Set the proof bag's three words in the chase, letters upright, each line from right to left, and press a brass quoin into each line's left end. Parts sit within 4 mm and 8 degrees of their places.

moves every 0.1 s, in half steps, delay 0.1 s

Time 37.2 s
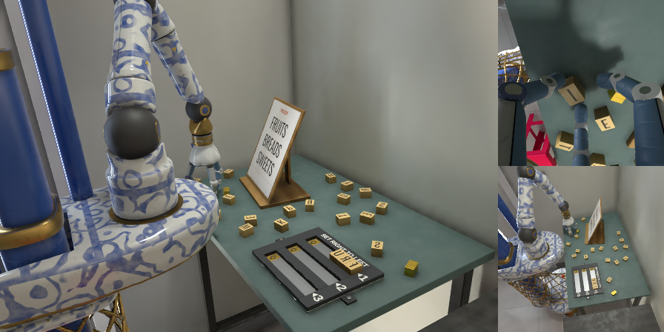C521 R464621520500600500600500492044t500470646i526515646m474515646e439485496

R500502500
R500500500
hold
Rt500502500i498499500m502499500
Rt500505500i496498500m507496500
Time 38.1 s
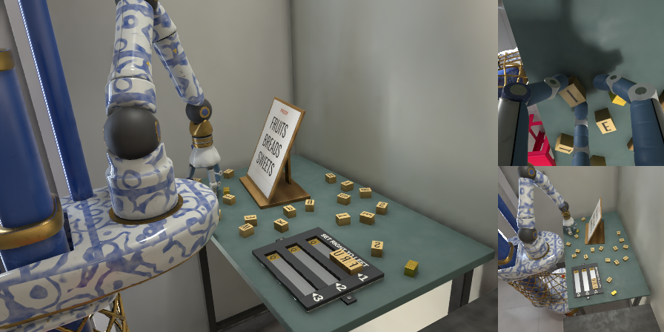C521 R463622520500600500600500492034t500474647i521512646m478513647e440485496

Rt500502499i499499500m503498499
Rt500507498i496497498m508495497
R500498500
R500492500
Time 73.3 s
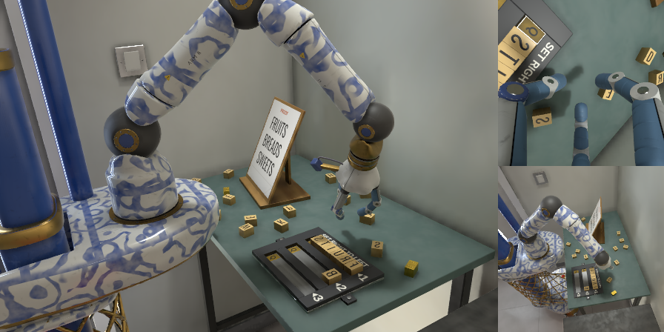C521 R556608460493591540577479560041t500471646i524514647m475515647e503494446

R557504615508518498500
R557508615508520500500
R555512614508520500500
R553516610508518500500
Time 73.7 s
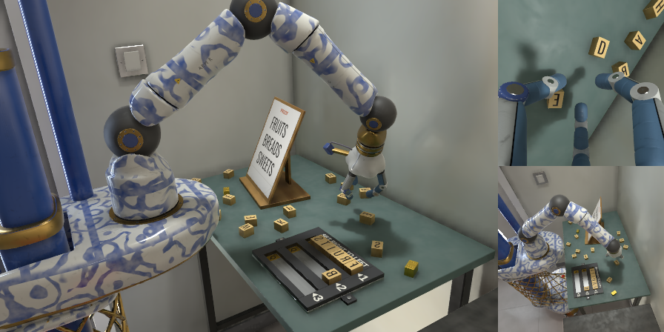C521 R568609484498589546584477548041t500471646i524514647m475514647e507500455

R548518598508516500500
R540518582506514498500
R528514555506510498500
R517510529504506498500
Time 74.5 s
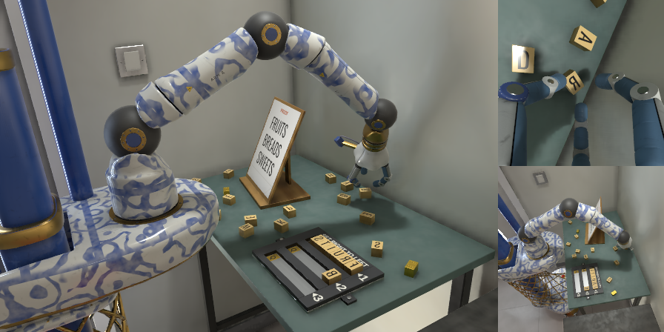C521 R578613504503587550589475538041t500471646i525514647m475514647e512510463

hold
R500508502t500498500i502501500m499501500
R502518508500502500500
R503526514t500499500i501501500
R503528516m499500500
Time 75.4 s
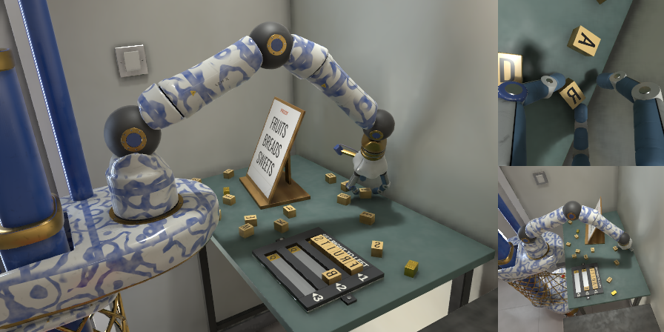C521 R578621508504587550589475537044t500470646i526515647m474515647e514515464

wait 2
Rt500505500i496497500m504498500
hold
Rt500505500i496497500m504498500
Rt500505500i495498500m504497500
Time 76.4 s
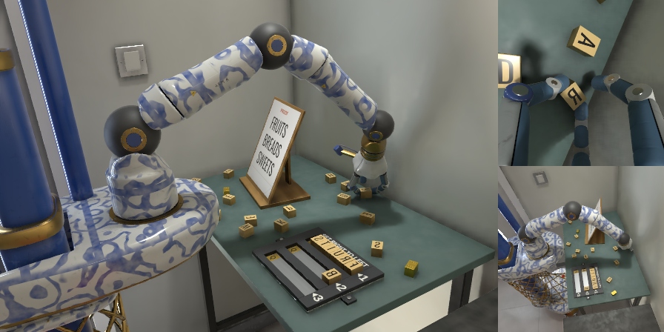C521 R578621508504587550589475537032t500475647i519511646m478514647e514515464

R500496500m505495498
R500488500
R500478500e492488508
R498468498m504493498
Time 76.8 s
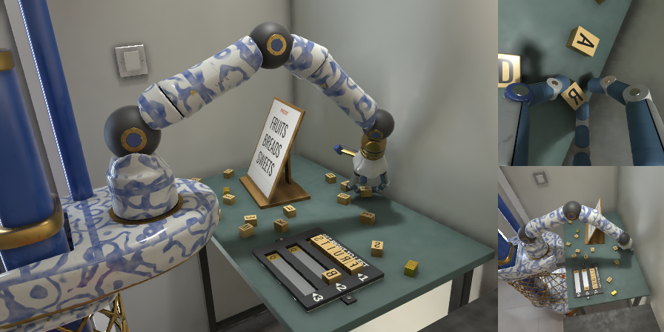C521 R578619508504587550589475537028t500477646i515509644m479514646e513514465

R496462494498504504500
R493458484494512508500
R483464467489524512500
R472472449485538517500
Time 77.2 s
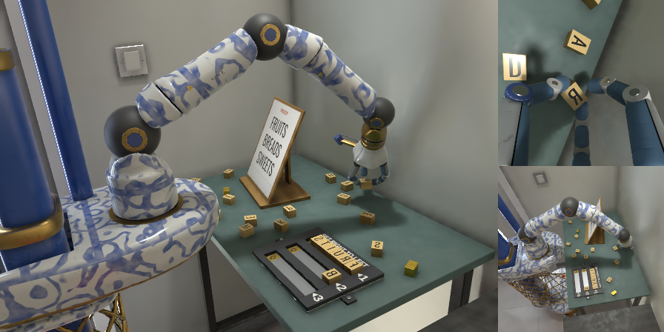C521 R577611505504588547592479532028t500476646i515509644m479514646e509507466

R465478432481552521500
R459484422477562523500
R458488416475568521500
R456490414473570519500
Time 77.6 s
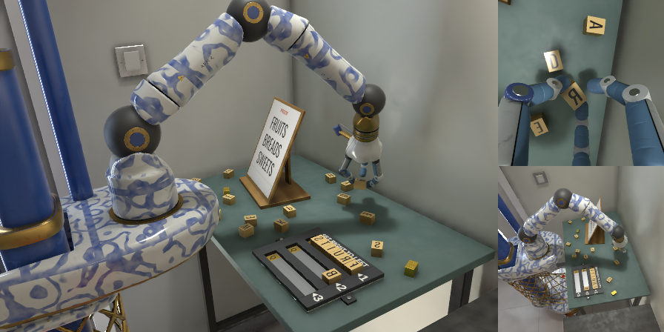C521 R571607492506594535600493501028t500476646i515509644m479514647e502499468

R456492412473570517500
R456494414475572513500e462484538
R458496412476572507500
R456498414474572503500
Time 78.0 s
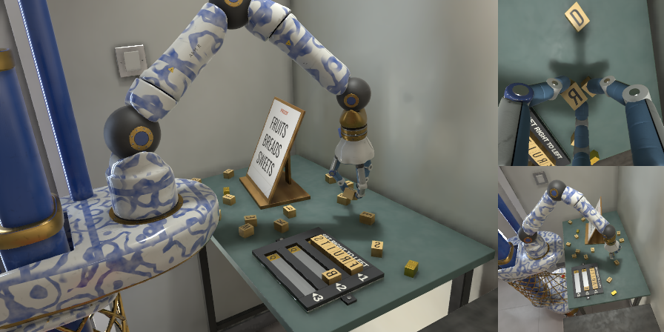C521 R560606471508599512584500446028t500476646i515509644m479514647e492492476

R456500414474572499500
R458502414474574495500
R458504412476574493500
R456506412476572489500
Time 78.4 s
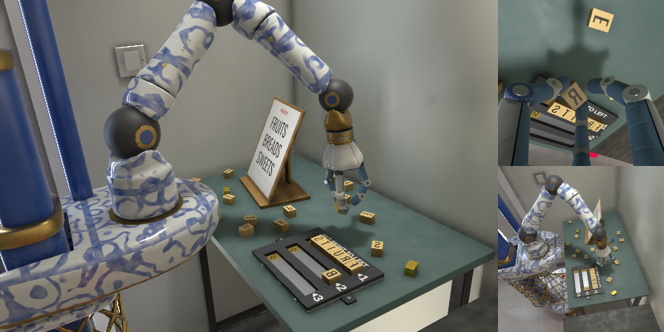C521 R551606452510599490544486411028t500476646i515509644m479514647e486492483

R456508412477570485500
R458510414475570481500e489542558
R458512414477568477500e496548556
R458514416477566473500
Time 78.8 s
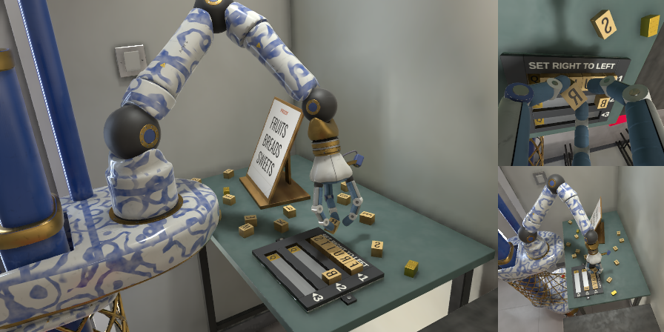C521 R542608433511594469493470405028t500476646i515509644m479514647e484499493

R463514424479558473500
R471512439483546477500
R480510457489532483500
R489506476492518490500
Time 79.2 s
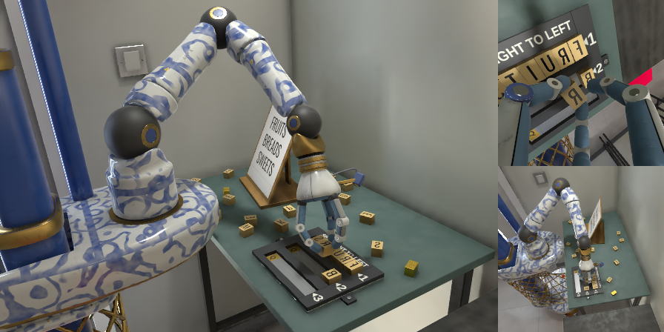C521 R535610418512588453452464420028t500476646i515509644m479514647e486507498

R494504490
hold
Rm504493498
hold
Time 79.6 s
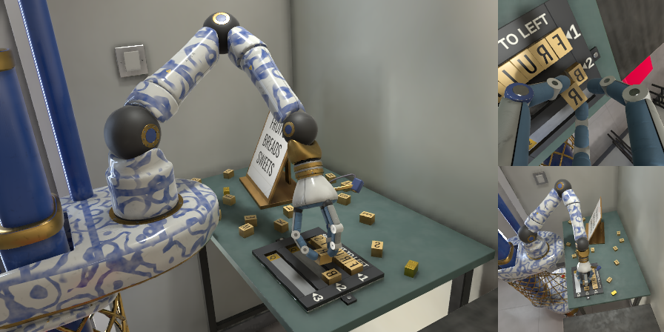C521 R533611416512586451447464424028t500476646i515509644m479514647e487508499

hold
R500516498500502500500
R502534496500504502500
R502534498
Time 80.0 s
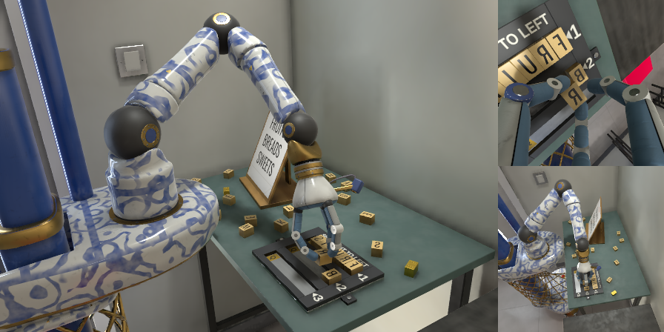C521 R533612416512586450446464424028t500476646i515509644m478513647e487509499

R500524500
R500512500500500498500
R504506500502500494500
R500506500506500490500
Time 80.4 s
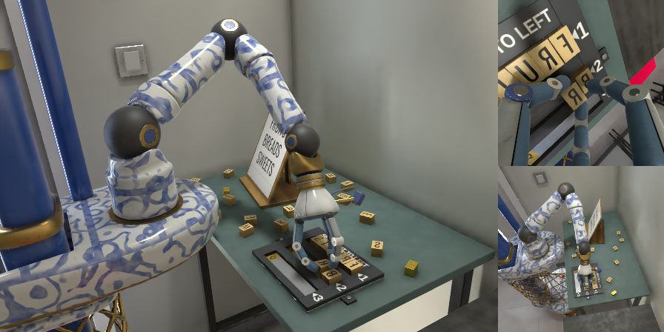C521 R534618415511586450445464425028t500476646i515509644m478513647e491511497

R496510496509500484500
R494512492509500484500
R496504492507500488500
R500500494504500494500
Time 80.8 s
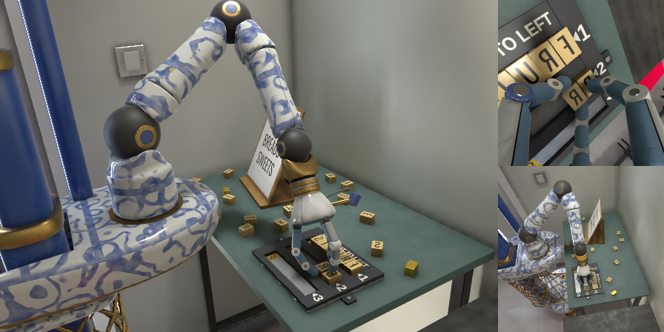C521 R533619415520587455442474423028t500478646i515509644m478514647e494496477

hold
hold
hold
hold
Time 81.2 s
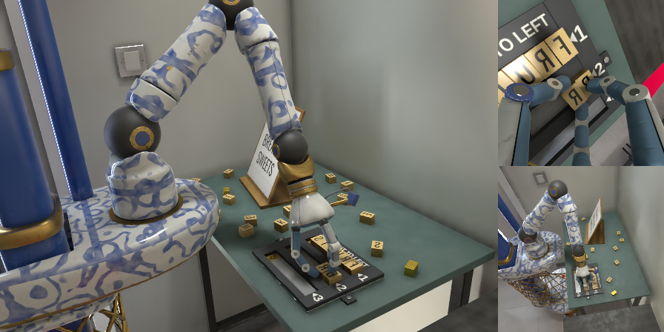C521 R534619414522587456442475423028t500477646i515509644m478514647e495494474

Rt500502499m502496499
Rt500501500m501500500
Rt500499500i501501500m499501500
Rt500498500i502501500m498501500
Rt500497500i503502500m497500500
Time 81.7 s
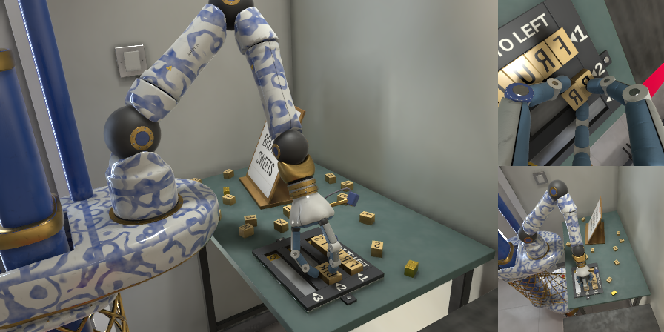C521 R534619414522587456442475423029t500477646i515509644m478515647e495494474

Rt500496500i503502500m497501500
Rt500496500m496501500
Rt500496500
R500498500t500496501m496500500
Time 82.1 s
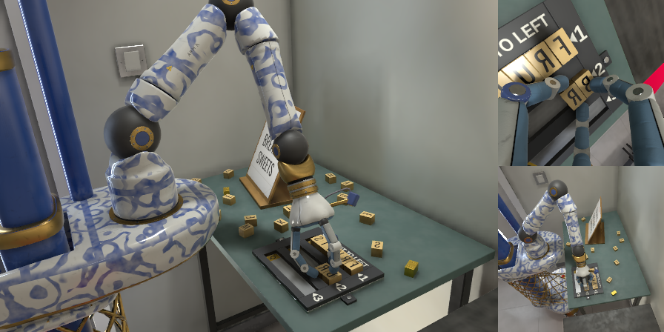C521 R534619414522587456442475423034t500474646i518511644m477516646e495494474

R500494500t500496501
R500486502t500497501
R504478506500498502500t500500501i503502501m501499500
R513472519502492506500t500501500i505502501m502499500
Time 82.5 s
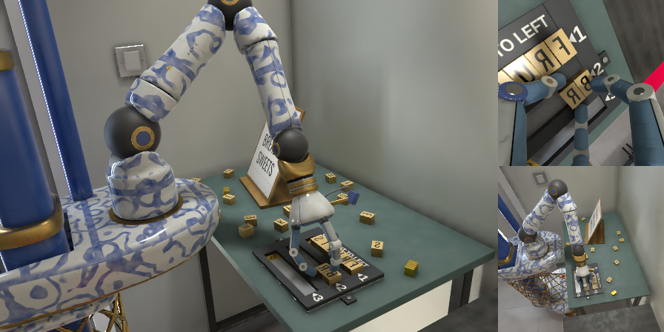C521 R534618414522587456442475422039t500470646i518511644m473516646e493494476

R526468537505482512500i505503502
R538470558509474518500
R549476574511466524500i502501501m501499500e482524543
R556482587513458527500e495516522
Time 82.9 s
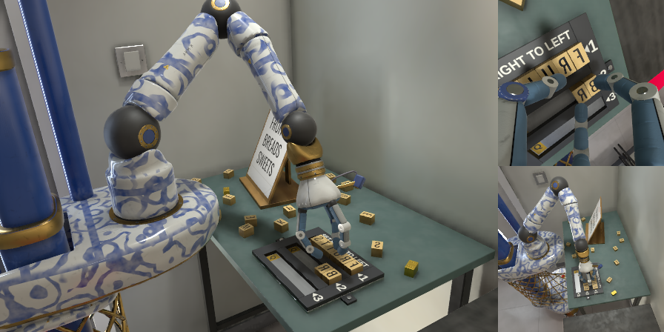C521 R539611422519591462453475415041t500471646i523514646m475515646e487499490

R560488591517456525500e508508500
R560496591519454523500
R562502593519454521500
R562506593521454519500
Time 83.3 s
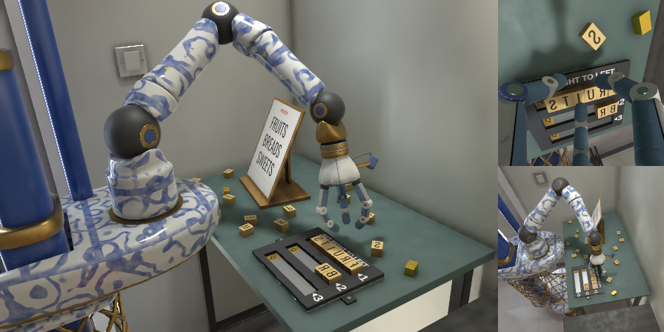C521 R551609441511597477487478403040t500471646i524514646m475514646e488502493

R560512591523454517500
R555516580521458513500
R545518566518466509500
R532516545514476507500
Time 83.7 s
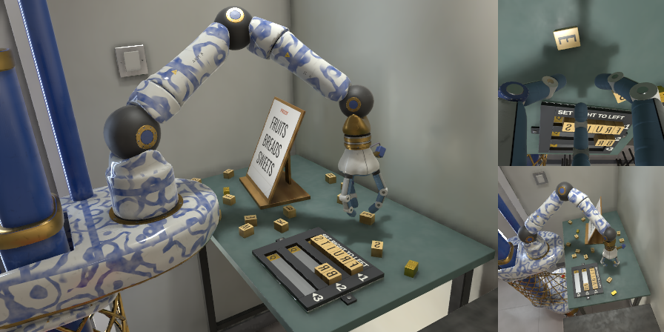C521 R564612462502600494524494403040t500471646i524514646m475514646e497508487

R519512525510486502500
R509506512
R502502504
R500502500502500500500
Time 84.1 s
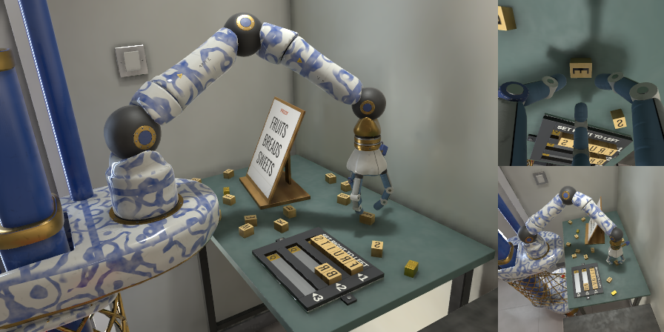C521 R567614468500600499533499406040t500471646i524514646m475514646e500509486

R500500500
hold
R500504500t500499500i502501500m498501500
R500514498500498500500
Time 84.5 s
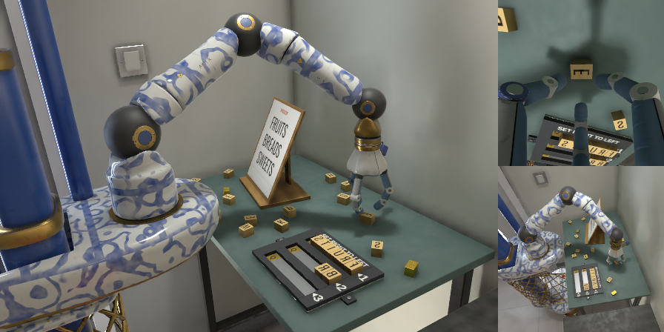C521 R567614468500600500533500406040t500471646i524514646m475514646e500509486

R502524498t500499500i502501500
R502530500
R500528500
R500524500
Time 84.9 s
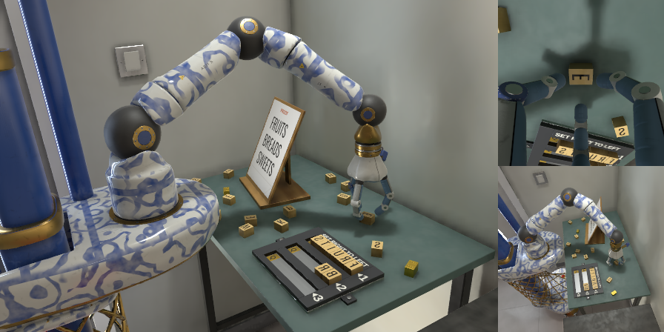C521 R567619468500600500534500406044t500470646i526515646m474515646e502513486

R500516500
hold
hold
hold
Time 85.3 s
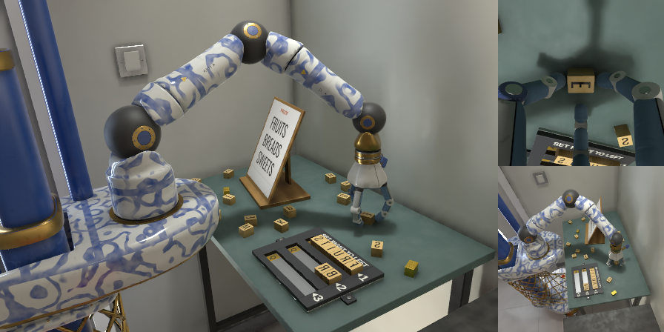C521 R567622468500600500534500406044t500470646i526515646m474515646e503514486

Rt500505500i496498500m504497500
Rm509495500
Ri496498500m504498500
Rt500505500i496498500m504498500
Rt500501499i498499499m501499499
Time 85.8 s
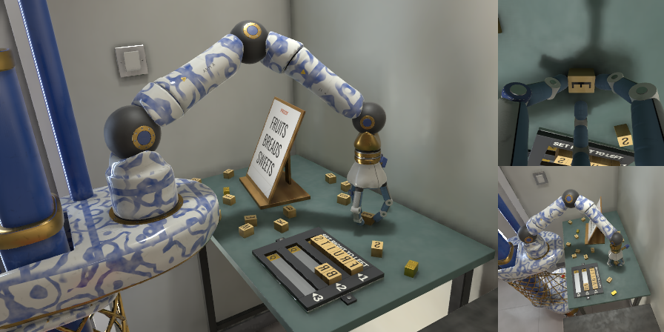C521 R567622468500600500534500406035t500475647i523514647m479512646e503514486

Rt500504499i495496498m505497498
R500496500t500503498
R500488500t500504499m504498499e494496506
R500474498i496495498e490490504
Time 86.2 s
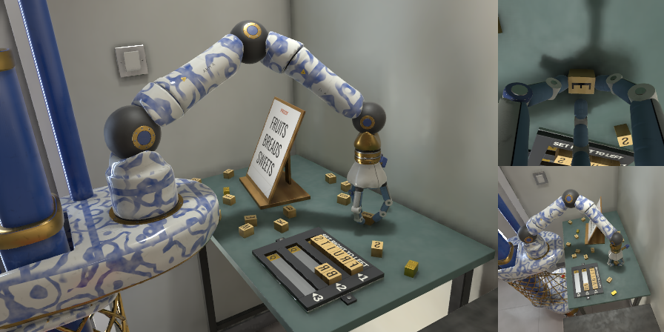C521 R567622468500600500534500406030t500476646i521514646m483510645e503513486

R500464498t500504499e488482501
R496458494500506500500
R489456487500516500500
R477462477498532502500
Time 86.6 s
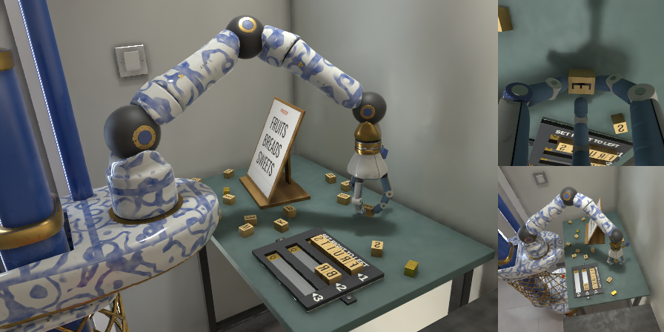C521 R567614467500600500531500405029t500476646i521513646m485509645e499508486

R466472462498548504500
R456482452498564504500
R450488446496572504500
R448492444494576506500e487498511
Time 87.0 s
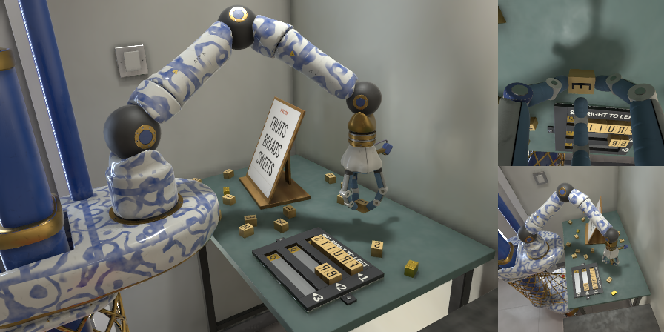C521 R560609460498600499499499400029t500476646i521514646m485509645e496505486

R448496442494578506500e491504514
R446498442492578504500
R447498440492578504500
R446502442492578504500
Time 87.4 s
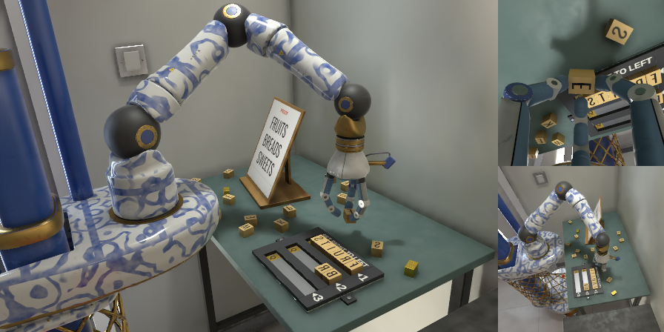C521 R548607446494600497439494421028t500476646i521514646m485509645e494504488

R448504442490578504500
R448506442490576504500
R448510444490576502500i497494499e514526509
R454516450490568502500e516530509
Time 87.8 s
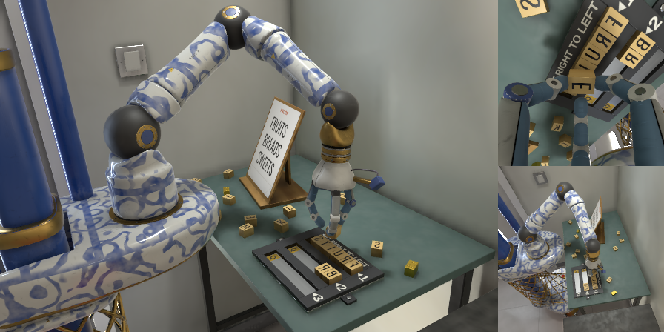C521 R538608435491599495409490461028t500476646i521514646m485509645e495505489

R464518460490554502500
R475516471492536502500
R485512483496520502500
R494506494498508500500
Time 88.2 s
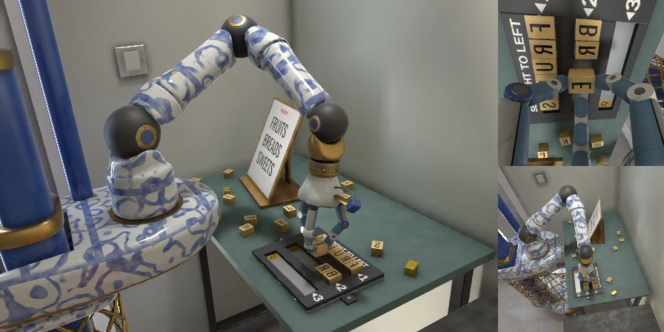C521 R530612426488599494401488501029t500476646i522513647m485509645e498511489

R498502498
R500500500500500500500
R500500500
hold
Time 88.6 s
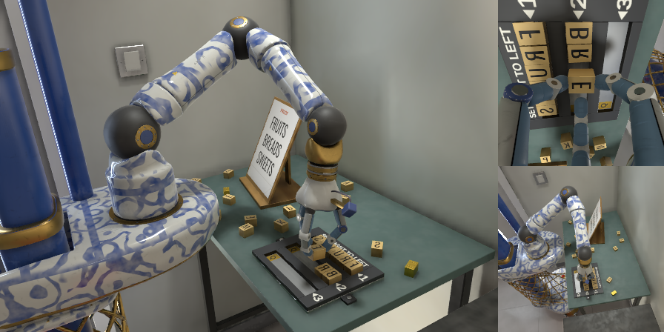C521 R529612425487599494401488505029t500476646i522513647m485509645e499511489

R500508498500500502500
R500520498502502504500
R500526498504502504500
R500524498
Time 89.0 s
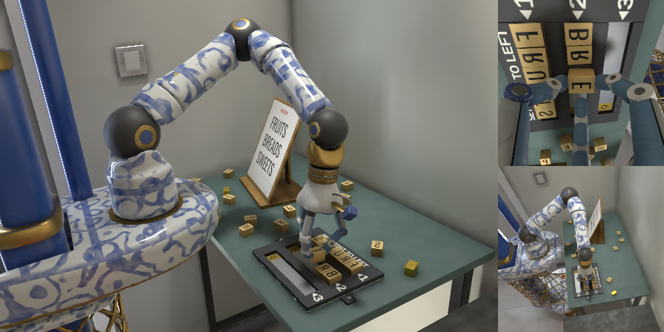C521 R529615425486599494401486506029t500476646i522513647m485509645e500513489

R502518500
R504508502502500496500
R502504500504500492500
R496506496507500486500
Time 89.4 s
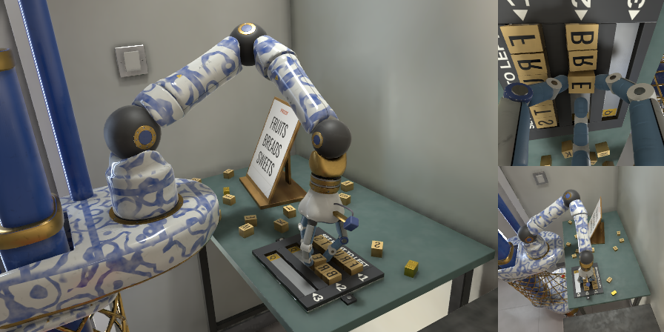C521 R529618425486599496401487506029t500476646i522513647m485509645e502514486

R496508496507500484500
R496508496507500486500
R496506496506500490500
hold
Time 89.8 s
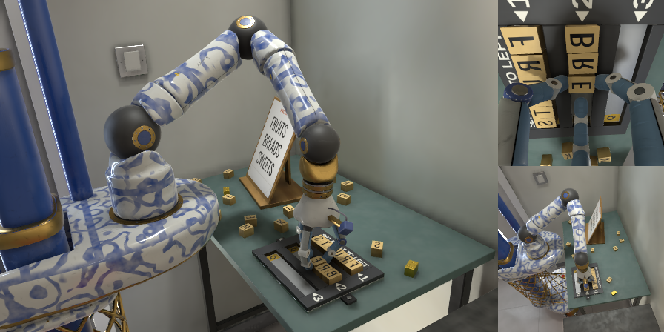C521 R529620424496600501400496505029t500476646i522513647m485509645e503510482

hold
hold
Rt500502500i498497499
Rt500501500i499500500
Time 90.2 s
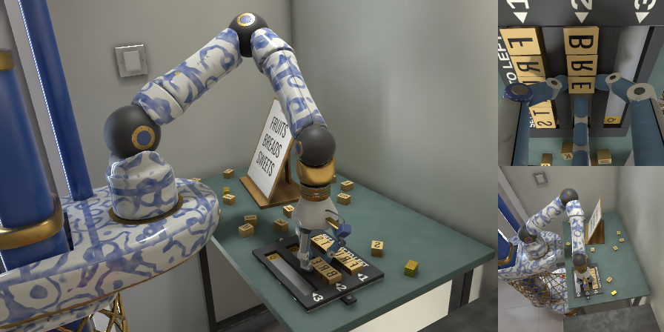C521 R529620424497600502400497505029t500476646i522513647m485509645e503510482

Rt500499500i501501500m499501500
Rt500498500i502501500m498501500
Rt500497500m497502500
Rt500497500i503501500m497502500
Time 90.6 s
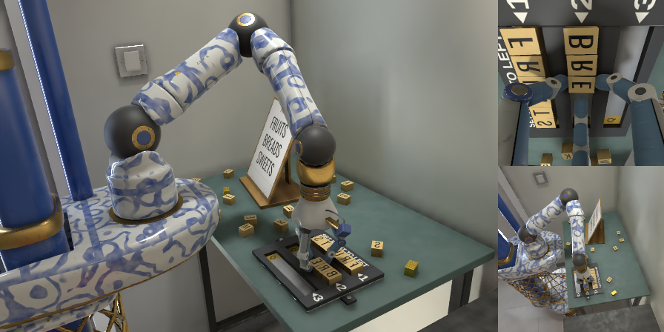C521 R529620424497600502400497505032t500474647i523514647m484510645e503510482

R500500500t500495500i504502500m493504501
Rt500494500i505502500m493504502
Rt500495500
Ri501500500m496502501
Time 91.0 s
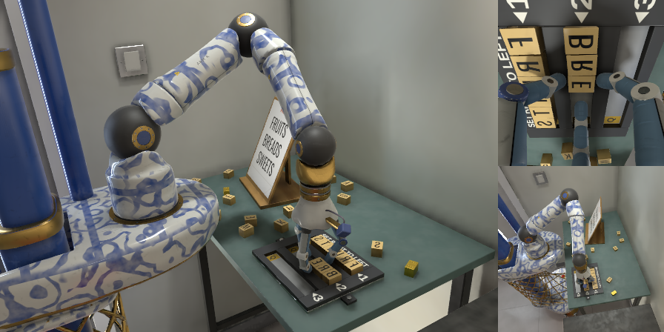C521 R529620424497600502400497505043t500469647i527516647m477513646e503510482

R500496500t500498500
R500490500t500501500i498499500
R500484502500498500500t500503499i496498499m503498499
R502476504500494500500t500505499i494497498m506497498
